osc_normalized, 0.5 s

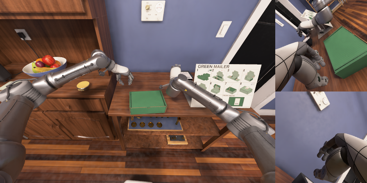R 845 -232 962, 79 -35 -50, 54 1 84, 32, tips 15 27 134, 25 75 135, 6 75 135, -11 75 131. L 696 125 953, 15 -7 -99, -21 97 -10, 28, tips 15 -29 135, 25 -73 135, 6 -73 136, -11 -73 131. Base. Camera 166 6 1356, 74 5 -67, 7 -100 0

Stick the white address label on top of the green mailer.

[0.147, -0.398, -0.198, 0.045, 0.174, -0.395, 0.38, 0.000, 0.000, 0.000, 0.000, 0.000, 0.000, 0.000, 0.000, 0.000, 0.000, 0.000, 0.000, 0.000, 0.000, 0.000, 0.000, 0.000, 0.000, 0.46, 0.000, 0.000, 0.000, 0.000, 0.000, 0.000, 0.000, 0.000, 0.000, 0.000, 0.000, 0.000, 0.000, 0.000, 0.000]
